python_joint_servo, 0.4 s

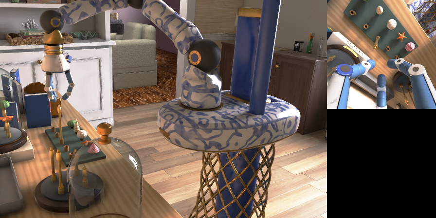R joints -108 -54 -113 93 -53 70 -99, 492 -248 209, 0 0 -100, -27 96 0, 28, tips 0 -22 147, 19 11 147, -19 11 146. Torso joints 586. Base. Camera 731 856 547, -49 -81 -33, -86 51 4
arm.servo_j([-1.888, -0.946, -1.971, 1.623, -0.917, 1.217, -1.731])
arm.gripper.move(0.028)
arm.move_thumb(0.000, -0.022, 0.147)
arm.move_index(0.019, 0.011, 0.147)
arm.move_middle(-0.019, 0.011, 0.146)
torso.move(0.586)
base.move(0.000, 0.000, 0.000)

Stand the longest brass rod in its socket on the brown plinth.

arm.servo_j([-1.852, -0.959, -2.003, 1.584, -0.914, 1.210, -1.805])
